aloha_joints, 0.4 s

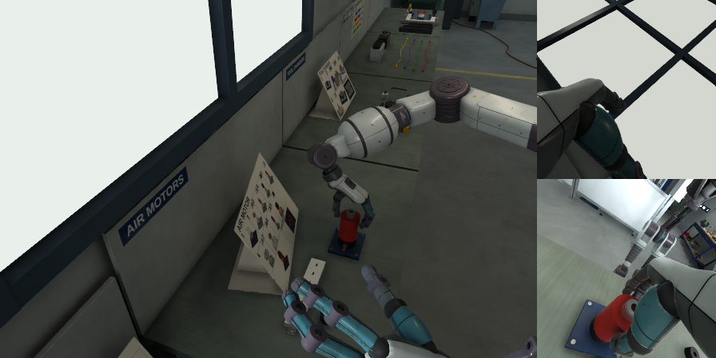R joints 106 39 -110 80 122 -96 -134, 656 -236 130, 1 2 -100, -99 15 -1, 73, tips 22 11 153, 34 105 155, 9 105 154. L joints 31 26 37 134 48 -49 70, 570 454 601, 79 -59 17, -50 -78 -39, 119, tips 21 14 152, 30 -130 154, 6 -130 154. Torso joints 532. Base. Camera 524 792 1003, 32 -75 -58, -93 -37 -2
[0.534, 0.447, 0.644, 2.344, 0.845, -0.853, 1.229, 1.00, 0.021, 0.014, 0.152, 0.030, -0.130, 0.154, 0.006, -0.130, 0.154, 1.855, 0.675, -1.914, 1.401, 2.132, -1.671, -2.344, 0.62, 0.022, 0.011, 0.153, 0.034, 0.105, 0.155, 0.009, 0.105, 0.154, 0.532, 0.000, 0.000, 0.000]

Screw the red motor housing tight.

[0.530, 0.445, 0.642, 2.342, 0.846, -0.850, 1.225, 1.00, 0.021, 0.013, 0.152, 0.030, -0.130, 0.154, 0.006, -0.130, 0.154, 1.874, 0.613, -1.950, 1.433, 1.973, -1.780, -2.612, 0.38, 0.022, 0.022, 0.153, 0.034, 0.097, 0.155, 0.009, 0.097, 0.155, 0.532, 0.000, 0.000, 0.000]
